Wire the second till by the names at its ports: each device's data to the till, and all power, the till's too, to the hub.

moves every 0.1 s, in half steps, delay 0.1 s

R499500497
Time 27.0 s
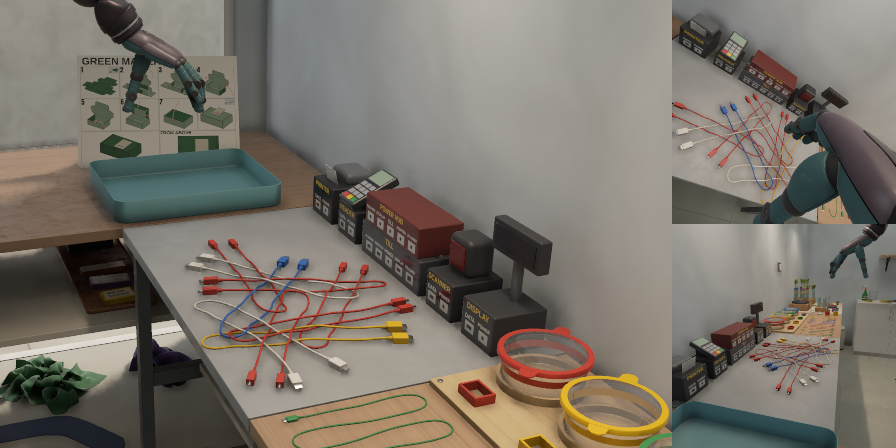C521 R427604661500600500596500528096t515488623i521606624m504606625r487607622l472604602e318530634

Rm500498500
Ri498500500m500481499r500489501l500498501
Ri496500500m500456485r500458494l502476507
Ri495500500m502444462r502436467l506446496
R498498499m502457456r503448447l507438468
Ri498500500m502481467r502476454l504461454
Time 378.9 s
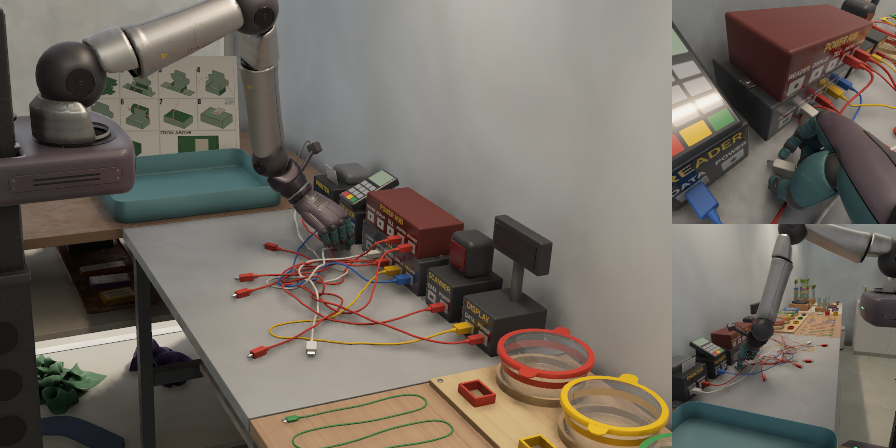C521 R507693732527591532577500436013t514528624i515567626m507544566r490542559l478541554e462567699

Rr500500503l500500503
Rm500500502r500500502l500500502
Rr500500502
Rm500500502
Rm500500502r500500502l500500501
Rm499500502r500499501
Rm499500502
Rm500500502l501500501
R499494497
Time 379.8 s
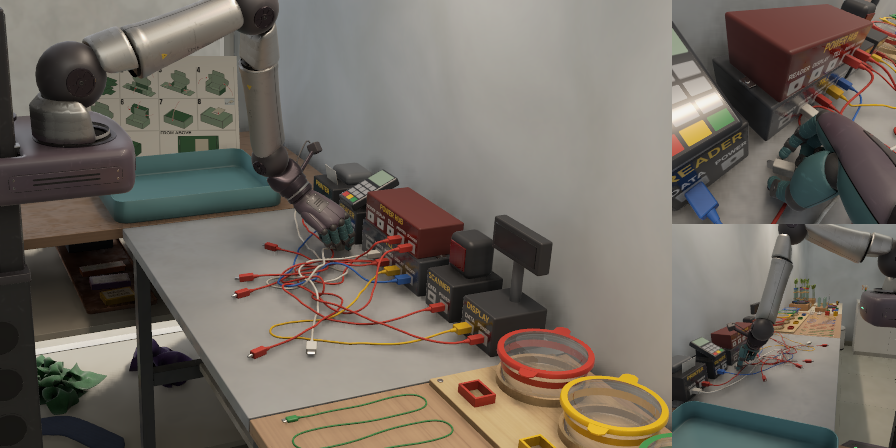C521 R507693732527591532577500436013t515527624i515567626m506543573r490540566l478540559e462567699

R499486497m500500501
R500478496t500504500i501494500
R496476494500502500500
R495480490500500500500
R493486484500496500500t500503500i500494500
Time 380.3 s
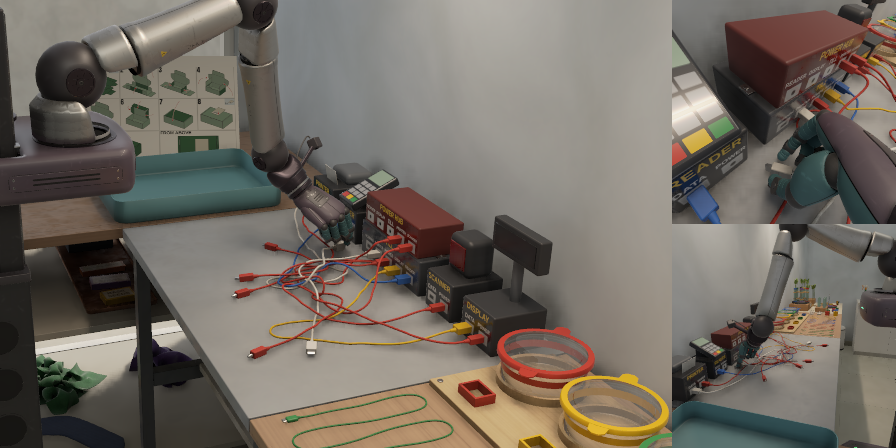C521 R507690732527591532576500435008t515530624i516563626m506543574r490540566l479540559e461564698

R493494484500494500500t500503500i500495500
Rt500503500i500494500
R496500494t500503500i501494500
R499500497t500504500i501494500
R499502497i501495499
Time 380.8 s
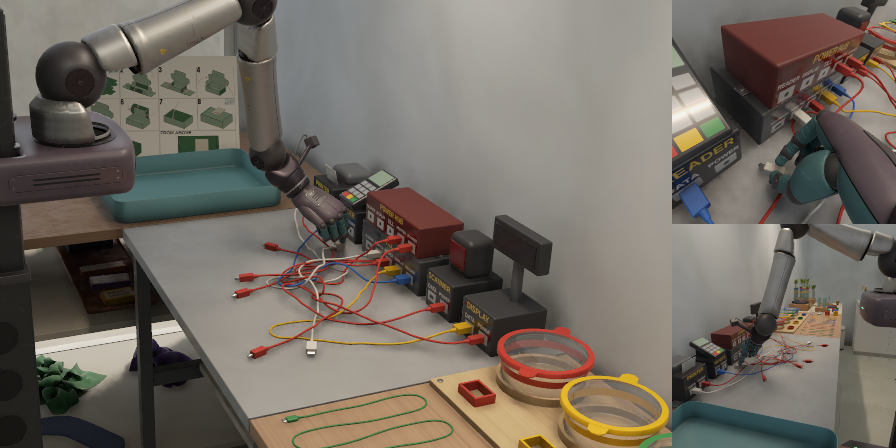C521 R506689730526591533578500437000t515534624i516555626m506543574r490540566l479540559e461562697

Rt499504500
R501504498t499504500
R501506498t500504500
R501508496t500505500
R505504493t500502500
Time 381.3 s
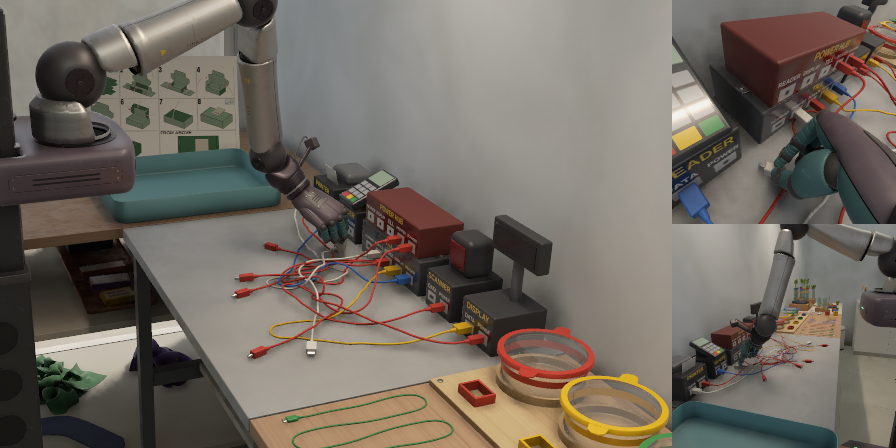C521 R506690730526591533578500437000t515539624i517552625m506543574r490540566l479540559e461563697

R508502490t501505498i501495498m500500499r500500499l500500499
R511500487t501509496i501491497m500500497r500500497l500500497
R511500487t501511496i501490497
R509500488t501511497i502490497m500500497r500500497
R509502488m500500497r500500497l501501498
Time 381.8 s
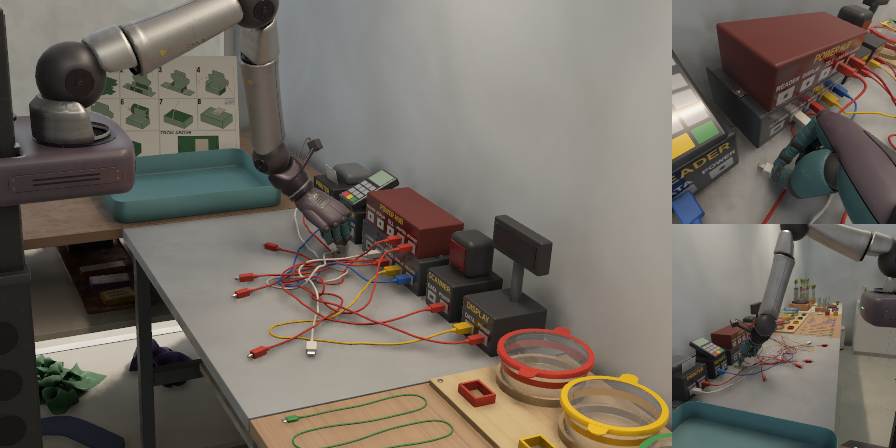C521 R508691729526591533578500437000t515540624i517550625m506543571r490540563l479540557e462563696

R509502487t501511496m500500497l501501498
R511504487m500500497r500500497l501501498
R509506488i500490496m500500497r500500497l500500498
R508506490m500500497l500500498
Rm500500497r500501497l500500498
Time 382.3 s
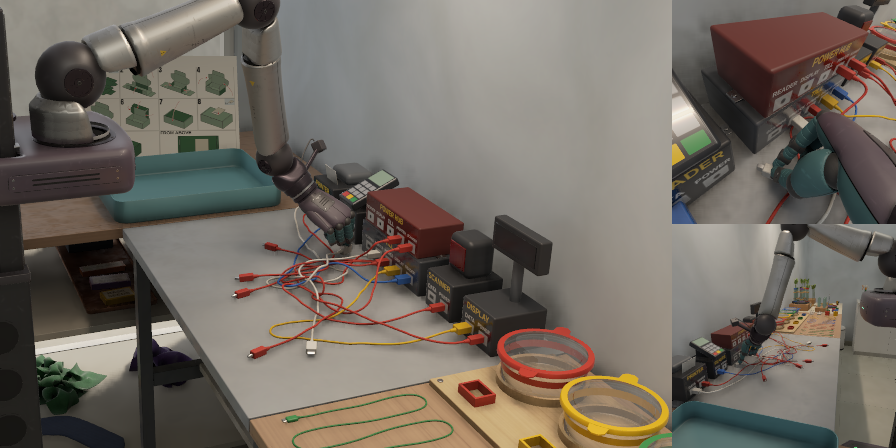C521 R510691727526591533578500438000t516539624i517549625m506543567r491540559l479541554e463563695

R503506493500500500500m500500497l500500498
Rm500501498l500501498
Rr499501499
Rm500501499
Rr499502499
R500498496
R499492497t500512496i501492497
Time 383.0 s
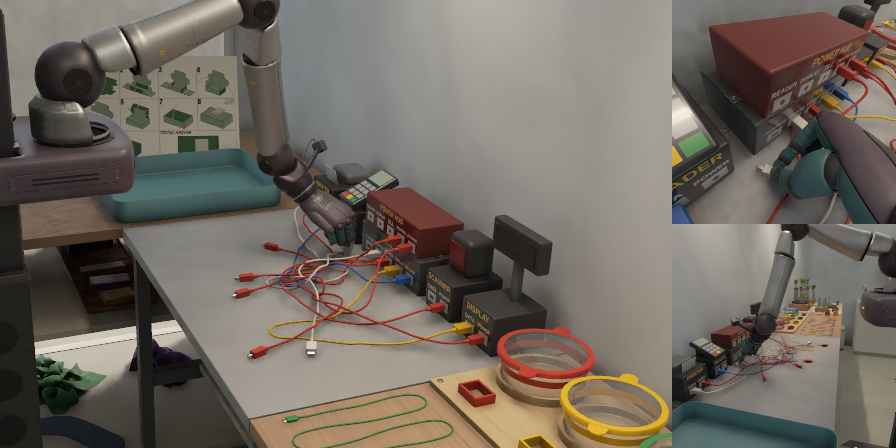C521 R510691727526591534578501438000t516539624i517549625m506545563r490542556l478542551e463564695

R499488497t500506498i501498499m500500502r500499502l500499501
R497486501t500496499i499509500m500499507r500498507l500499503
R494490504501502498500t500488500i498516500m500499507r500498506l501497506
R490494509501504498500t500488500i498515500m500500506l501498507
R486498514500506500500m500500502r500500502
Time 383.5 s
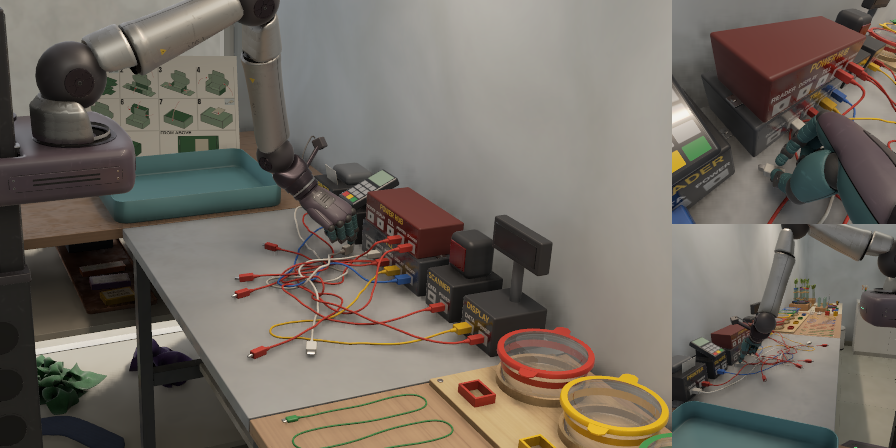C521 R510689727527591533578500437003t515533624i516559625m506544569r490540562l479539555e462562695

R483498515500506500500m500500502r500500502
R483498515500506500500m500500502r500500502
R487498512500506500500i500501500m500500502r500500502l500500501
R491498507m500500502r500500502
Rm500500502
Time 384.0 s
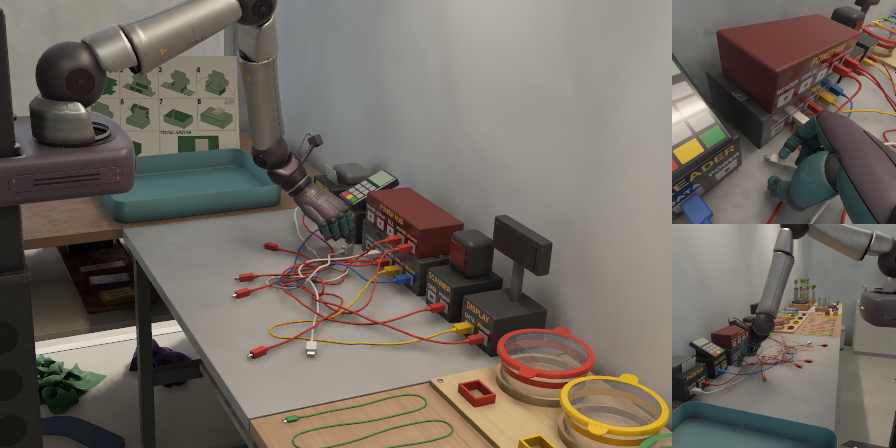C521 R507689730528591532575500434013t515527624i515567625m506544573r490540565l479539559e461563697

hold
hold
R502502494
R505504491
R505508491
R505508493
